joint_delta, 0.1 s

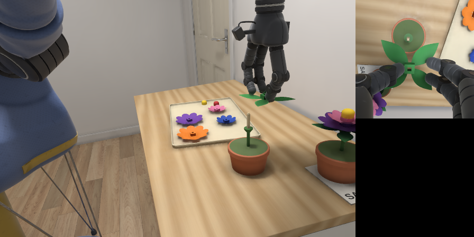R joints 29 128 -35 123 -69 28 58, 374 -704 205, 3 4 -100, 65 76 5, 36, tips 0 -29 177, 15 29 178, -15 30 178. Torso joints 558. Camera -220 -896 400, 72 57 -39, 58 -80 -11

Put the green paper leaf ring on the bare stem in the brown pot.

R514505488517504496507485t500508498i500494498m500494498
